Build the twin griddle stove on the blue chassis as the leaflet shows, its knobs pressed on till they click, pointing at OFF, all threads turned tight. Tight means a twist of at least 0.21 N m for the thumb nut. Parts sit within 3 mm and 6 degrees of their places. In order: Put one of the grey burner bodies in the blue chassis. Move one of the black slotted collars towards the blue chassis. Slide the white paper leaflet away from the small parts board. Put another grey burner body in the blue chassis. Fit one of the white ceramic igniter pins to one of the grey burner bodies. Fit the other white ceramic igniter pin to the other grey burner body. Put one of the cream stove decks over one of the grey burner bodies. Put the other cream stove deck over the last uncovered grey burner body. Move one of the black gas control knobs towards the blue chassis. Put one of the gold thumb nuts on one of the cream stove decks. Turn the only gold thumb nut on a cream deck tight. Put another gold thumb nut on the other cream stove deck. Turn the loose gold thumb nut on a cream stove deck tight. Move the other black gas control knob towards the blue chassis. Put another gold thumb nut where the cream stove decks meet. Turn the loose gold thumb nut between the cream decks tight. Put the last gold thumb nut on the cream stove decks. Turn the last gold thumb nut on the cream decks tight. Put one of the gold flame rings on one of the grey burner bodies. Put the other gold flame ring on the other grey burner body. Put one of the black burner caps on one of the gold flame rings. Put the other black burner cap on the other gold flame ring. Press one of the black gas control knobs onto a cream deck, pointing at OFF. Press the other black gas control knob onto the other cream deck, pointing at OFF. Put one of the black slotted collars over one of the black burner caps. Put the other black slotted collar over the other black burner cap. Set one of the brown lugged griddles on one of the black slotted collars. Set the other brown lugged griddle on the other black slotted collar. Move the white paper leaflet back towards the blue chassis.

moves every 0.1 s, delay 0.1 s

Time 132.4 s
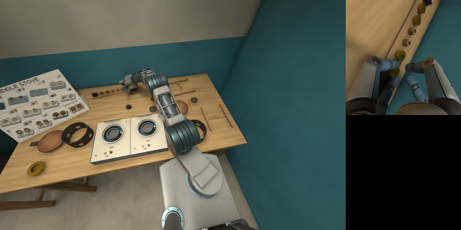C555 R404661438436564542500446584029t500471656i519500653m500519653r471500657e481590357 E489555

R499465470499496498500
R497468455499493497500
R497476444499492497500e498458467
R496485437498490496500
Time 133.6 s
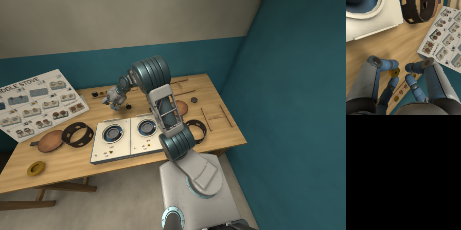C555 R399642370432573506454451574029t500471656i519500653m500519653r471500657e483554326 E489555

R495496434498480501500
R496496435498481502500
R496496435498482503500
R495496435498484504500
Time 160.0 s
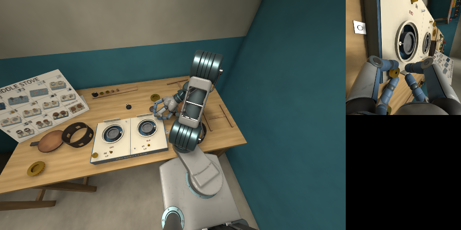C555 R474651358423559476439443555027t500472656i518500653m500518653r471500657e528557340 E489555

hold
R500500500
hold
R500500500
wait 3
Rt500503499r506500498
R500499500t500500499r501500500
Rt500498500i502500500m500502500r498500500
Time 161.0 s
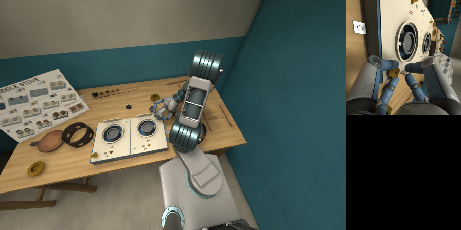C555 R474651358423559476439443555028t500471656i518500653m500518653r471500657e528556340 E489555

Rt500496500i505500500m500505500r496500500
Rt500492501i514500502m500513502r492500500
Rt500490501i515500503m500515503r491500500
Rt500495501i513500503m500513503r494500500
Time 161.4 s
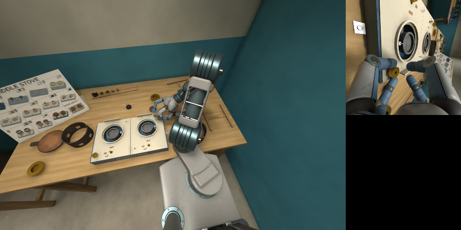C555 R474650358423559476439443555047t500463657i529500655m500529655r463500657e528556340 E489555

Ri509500502m500509502r498500500
Rt500489500i516500501m500516501r488500500
Rt500473499i526500501m500526501r473500499
R500494501500500499500t500466499i526500501m500526501r466500499
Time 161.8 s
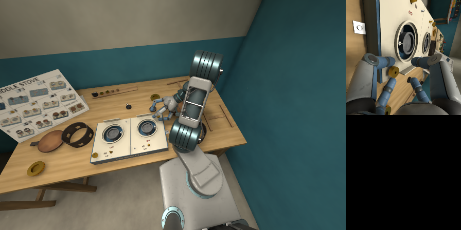C555 R474650358423559476439443555064t500459657i542500657m500542657r457500657e528556340 E489555

R501485503502499497500t500464498i518500500r480500499
R500485507507496493500t500468498r494500500
R499493510513492488500t500479497r502500501
R497499511517489484500t500499501r503500501
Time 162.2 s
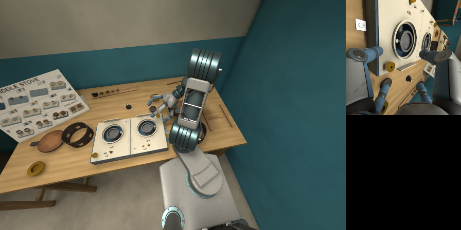C555 R474645360430568478431445546125t500419655i564500657m500564658r433500657e522551332 E489555

R497500509517488482500t500513503
R498500507516487481500t500516503
R498501506516486480500
R498502506515485480500
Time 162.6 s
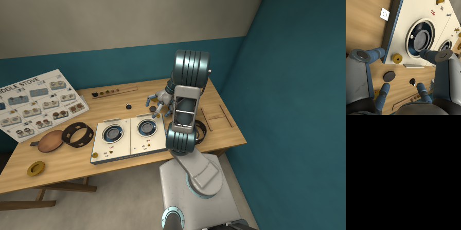C555 R474646364455588485411458519111t500434657i564500657m500564658r435500658e510546320 E489555

R497503505513484479500t500502500
R498505505512484479500
R497507505511484478500
R498511504509486480500
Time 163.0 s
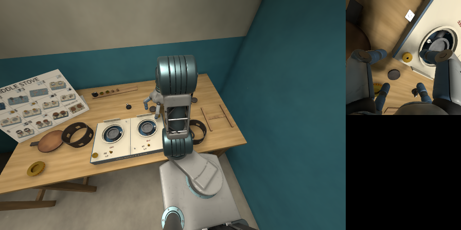C555 R474649366485599495402484492110t500435657i564500657m500564658r435500658e500545312 E489555

R498517502506489484500
R494516508503493490500
R485509517
R483503523
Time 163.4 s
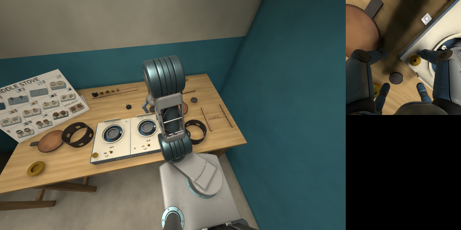C555 R472654369500600499402500480110t500435657i565500657m500564658r435500658e494546313 E489555

R488501525501500500500
R499501522i490500501
R513500518i486500501
R524500508i486500501
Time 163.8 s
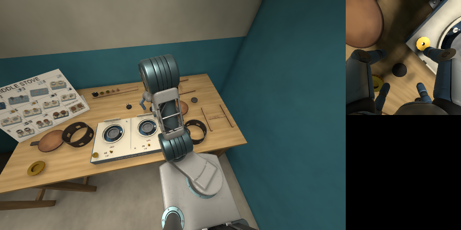C555 R469654378500600500402500481110t500435657i565500657m500564658r435500658e492550322 E489555

R531500497i493500500
R523500487
R512501481i503500500
R500501481i505500501
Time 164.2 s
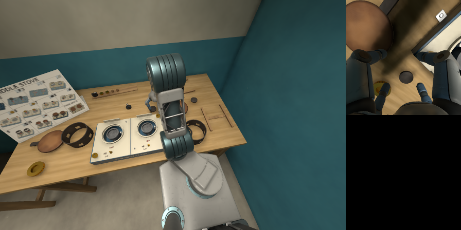C555 R477654375500600500402500480110t500435657i555500657m500564658r435500658e495548318 E489555

R489501485i508500501
R479500492i510500501
R470500500i510500500e484505501
R472500512
